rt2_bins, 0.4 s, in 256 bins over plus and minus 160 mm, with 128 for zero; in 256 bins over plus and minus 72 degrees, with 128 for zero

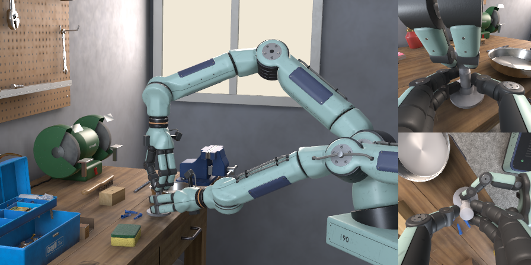R 486 -685 95, 0 0 -100, -9 100 0, 16, tips 0 -19 177, 15 20 178, -15 20 179. L 484 -674 38, 30 -92 -26, -95 -31 1, 15, tips 0 21 177, 15 -15 177, -15 -19 177. Camera 1317 1010 573, -49 -86 -17, -87 50 2

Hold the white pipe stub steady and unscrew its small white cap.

0 128 128 128 128 128 151 223 128 121 130 128 133 129 128 133 129 128 128 128 128 128 128 254 128 128 128 128 128 128 128 128 128
